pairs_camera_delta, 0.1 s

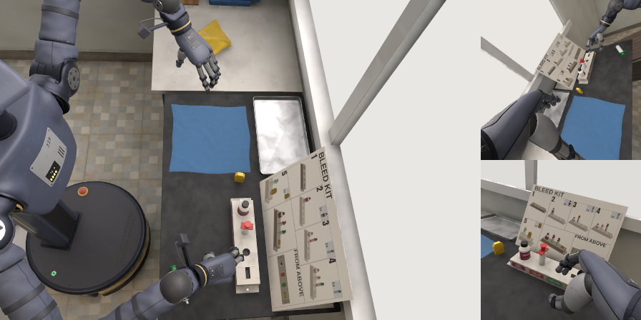R -52 269 1054, -3 -1 100, 100 -9 3, 47, tips 15 16 124, 23 78 126, 6 77 125, -10 40 66, -21 39 59. L -136 -248 1073, -11 44 89, -77 -60 21, 96, tips 15 12 123, 21 -106 124, 4 -106 125, -13 -107 122, -28 -104 102. Base. Camera 1995, 11 -44 -89

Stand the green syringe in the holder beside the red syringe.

R: position x=-20 y=+9 z=-2 rotation rx=-8.0 ry=+0.6 rz=-3.5 grip=-1 thumb thumb_x=+0 thumb_y=+0 thumb_z=+0 middle middle_x=+0 middle_y=-1 middle_z=+0 ring ring_x=+0 ring_y=+0 ring_z=-1 little little_x=+0 little_y=+0 little_z=-1 | L: position x=+0 y=+0 z=+0 | base forward=+0 left=+0 turn_left=+0.0
